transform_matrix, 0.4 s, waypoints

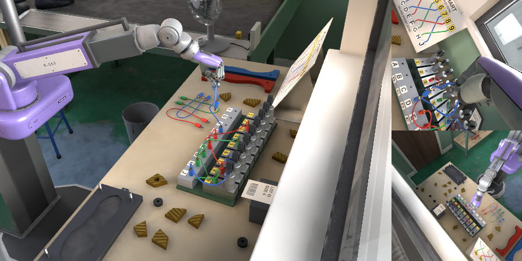R 751 199 251, 18 -11 -98, 86 49 10, 0, tips 18 50 121, 16 59 122, 6 33 78, -8 29 64, -17 31 57. Base. Camera 1186 -884 962, -34 72 -61, 92 40 -4
matrix: -0.471 0.864 0.177 0.751 0.862 0.493 -0.113 0.199 -0.185 0.099 -0.978 0.251; gripper: 0.000; thumb: 0.018 0.050 0.121; index: 0.016 0.059 0.122; middle: 0.006 0.033 0.078; ring: -0.008 0.029 0.064; little: -0.017 0.031 0.057
base: 0.000 0.000 0.000

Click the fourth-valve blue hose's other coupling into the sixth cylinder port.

matrix: -0.560 0.820 -0.116 0.627 0.771 0.567 0.289 0.215 0.303 0.072 -0.950 0.205; thumb: 0.024 0.091 0.088; index: 0.026 0.015 0.095; middle: 0.007 0.032 0.074; ring: -0.009 0.029 0.063; little: -0.016 0.031 0.057
